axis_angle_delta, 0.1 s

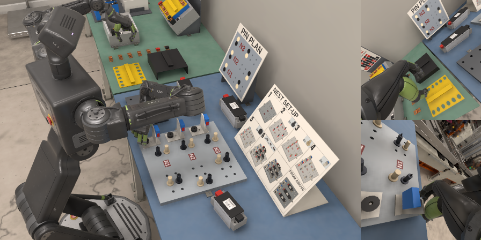R 257 -87 24, -9 9 -99, -72 -69 0, 12, tips 11 32 123, 23 63 126, 5 55 122, -10 42 56, -22 42 51. L 443 376 220, 0 -1 -100, -94 35 -1, 34, tips 15 -23 124, 24 -72 125, 6 -71 125, -10 -40 66, -21 -39 59. Base. Camera -232 -1077 1174, 41 60 -69, 82 -57 0

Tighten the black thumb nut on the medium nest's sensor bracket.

right position: 0.3 -0.4 0.0; rotation: -0.12 0.10 -0.99 0.5; gripper: 0.0; thumb: 0.5 0.8 -0.2; index: -0.1 -0.6 -0.2; middle: 0.1 -0.1 0.0; ring: 0.0 0.0 0.0; little: 0.0 0.0 0.0
left position: 0.1 -0.2 0.0; rotation: 0.94 0.29 -0.21 0.1; gripper: 3.4; thumb: 0.0 0.0 0.0; index: 0.0 0.0 0.0; middle: 0.0 0.0 0.0; ring: 0.0 0.0 0.0; little: 0.0 0.0 0.0
base: 0.0 0.0 0.0
